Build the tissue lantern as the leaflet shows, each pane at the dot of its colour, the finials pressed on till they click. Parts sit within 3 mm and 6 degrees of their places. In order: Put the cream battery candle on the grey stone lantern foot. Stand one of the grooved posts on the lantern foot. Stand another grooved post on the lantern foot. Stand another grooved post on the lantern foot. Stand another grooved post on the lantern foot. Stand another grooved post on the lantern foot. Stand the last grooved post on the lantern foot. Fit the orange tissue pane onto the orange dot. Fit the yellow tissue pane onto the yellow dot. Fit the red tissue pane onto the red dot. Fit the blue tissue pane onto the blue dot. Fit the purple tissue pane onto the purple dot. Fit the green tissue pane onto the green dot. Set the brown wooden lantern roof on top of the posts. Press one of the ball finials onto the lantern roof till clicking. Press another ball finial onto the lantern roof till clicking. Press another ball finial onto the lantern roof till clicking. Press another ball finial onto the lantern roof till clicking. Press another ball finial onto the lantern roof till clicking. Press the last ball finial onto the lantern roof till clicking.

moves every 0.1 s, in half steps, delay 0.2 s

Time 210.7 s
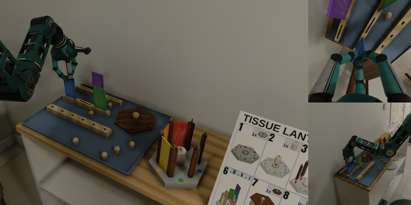C535 R422634480501600503455503411006t500487653i509505653m491505653e412595400

Rt500516492i483490488m518490489
Rt500528483i470483472m531482474
R500496500t500534475i462478459m538478461
R498478500i464479461
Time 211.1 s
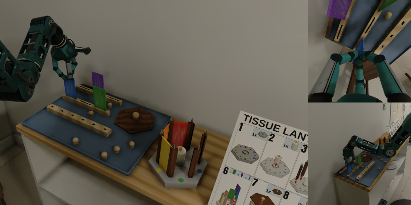C535 R422634480501600502455503411001t500488652i506504652m494504651e412595400

R502454500
R524438499500506502500
R553434497497512504500
R588438494497520504500
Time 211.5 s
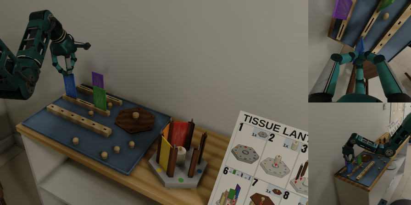C535 R422627480501600503454503411000t500489652i505503651m495503651e412594401

R615446487497528504500
R628454479497534504500
R629460471498536502500
R626466460496538499500
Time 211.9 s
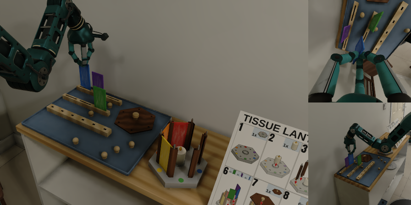C535 R443614478498600502440500420000t500489652i505503651m495503651e420590407

R623468454494540499500
R622470448492540499500
R621472442492542499500
R618472433492542499500
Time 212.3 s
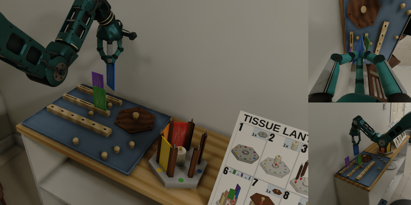C535 R470607469497600499419497441000t500489652i505503651m495503651e433586409

R615470429494542499500
R609470424494540499500
R605470421494540497500
R602470415496540497500
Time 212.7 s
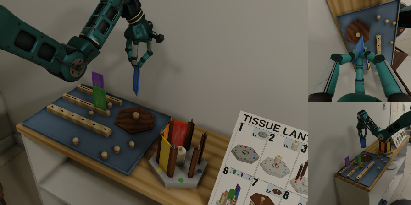C535 R498600453496600495404495473000t500489652i505503651m495503651e450578408

R599470410499538496500
R594472404501538496500
R588474399501538496500
R581476394503536494500
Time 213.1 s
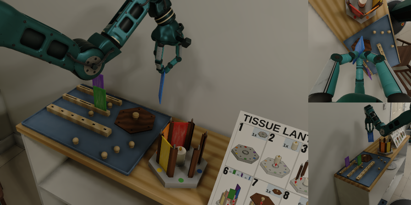C535 R517595436496600494400496498000t500489652i505503651m495503651e460574403

R575480389503536494500
R570484386503536494500
R564492387503536494500
R550502400501530494500
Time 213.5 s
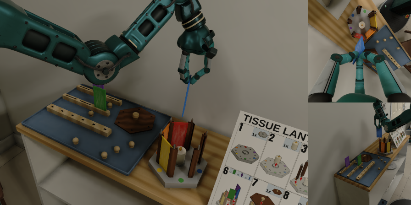C535 R535590413498600498403499526000t500489652i505503651m495503651e471571393

R537510420501524494500
R521520450501514496500
R509526477498506498500
R501518494498502498500
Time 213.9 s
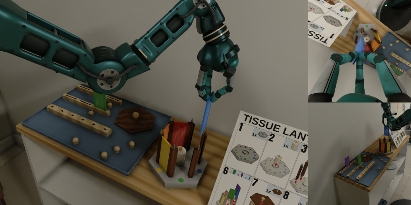C535 R545591392501600500411501546000t500489652i505503651m495503651e477570381

hold
hold
R500500500
hold
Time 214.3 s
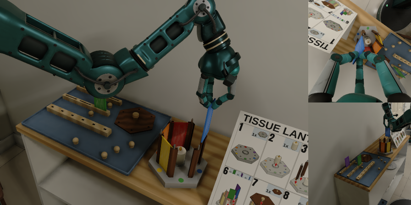C535 R546594391502600499412502547000t500489652i505503651m495503651e476572381

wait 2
R500502500502500502500
R498504498503500504500
R499506496504500503500
R500510498
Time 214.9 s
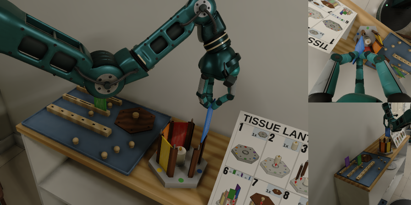C535 R546594391501600500412500547000t500489652i505503651m495503651e477572380

R500512500
R500512500
R500512500
R500512500
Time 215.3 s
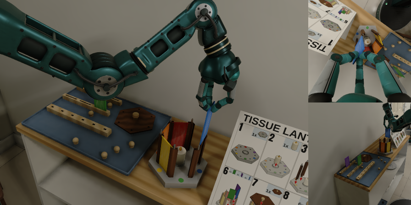C535 R546596391500600501412500547000t500489652i505503651m495503651e476572380

R498510500
R498510500
R500512500
R500512500
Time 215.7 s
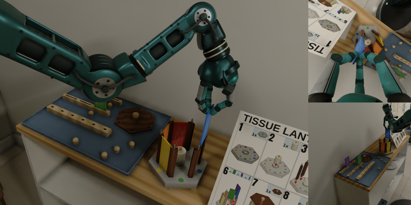C535 R545599391500600501412500547000t500489652i505503651m495503651e476574379

R500508500
R500504500
hold
hold
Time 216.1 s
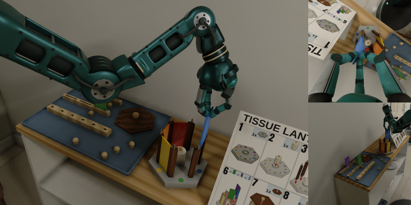C535 R546601391500600501412500547000t500489652i505503651m495503651e475575379

hold
R500514500
R500532500
R498556500
R500572500
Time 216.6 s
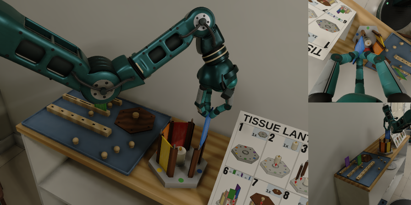C535 R546602391501600501412500547000t500489652i505503651m495503651e474575379

R500578500
R500576500
R498566500
R500554500t500526484i471483474m529483474
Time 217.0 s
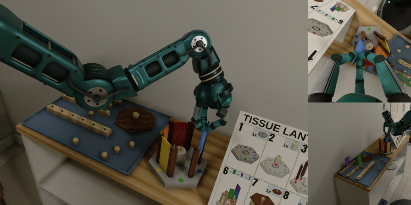C535 R546616391500600501412500547000t500489652i505503651m495503651e471579378

R500538500t500509495i489494493m511494493
R500522500t500499500i501500500m499500500
R500510500t500499500
Rt500499500i501501500m499501500
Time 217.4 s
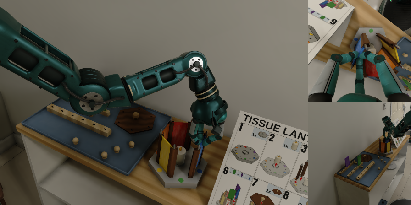C535 R546629391500600501412500547000t500489652i505503651m495503651e468582377

Rt500499499i501501499m499501499
Rt500495500i506503500m494503500
Rt500494499i507504500m493504500
Rt500494500i507504501m493504501
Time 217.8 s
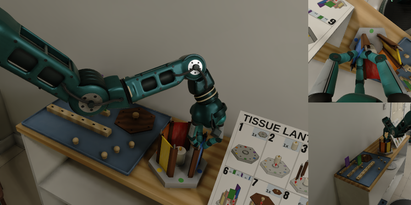C535 R546630391500600501412500547007t500484652i509505651m492505651e468582377

Rt500499500
R500484500t500502501
R500464500
R490450517500498502500t500501500
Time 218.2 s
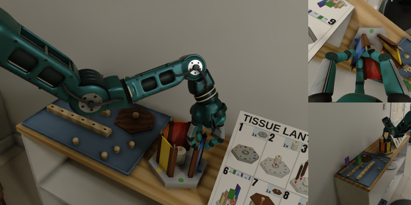C535 R546629391500600501412500547020t500480652i515509652m485509652e468582377

R472450543497498504500i501501500m499501501
R452458574497498504500t500498500i502501500m497501501
R432470598496496503500
R421480610496496503500m498501500
